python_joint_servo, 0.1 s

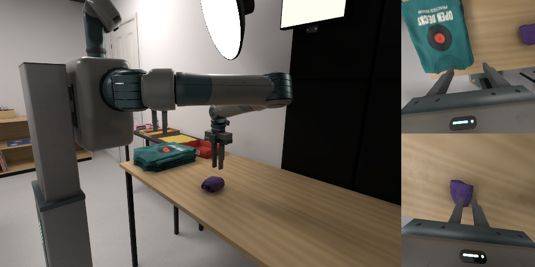R joints 92 37 -110 119 -98 73 -104, 507 -156 125, 0 0 -100, 13 -99 0, 26. L joints 84 51 -79 138 91 -97 87, 426 222 243, 1 1 -100, 1 -100 -1, 90. Torso joints 752. Base. Camera -214 -867 512, 64 74 -22, 76 -65 0
right.servo_j([1.599, 0.643, -1.912, 2.076, -1.717, 1.276, -1.820])
right.gripper.move(0.026)
left.servo_j([1.465, 0.885, -1.384, 2.401, 1.585, -1.698, 1.522])
left.gripper.move(0.090)
torso.move(0.752)
base.move(0.000, 0.000, 0.000)

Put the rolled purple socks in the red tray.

right.servo_j([1.625, 0.784, -1.937, 2.106, -1.712, 1.270, -1.908])
right.gripper.move(0.066)
left.servo_j([1.449, 0.744, -1.417, 2.393, 1.508, -1.703, 1.681])
left.gripper.move(0.122)
torso.move(0.754)
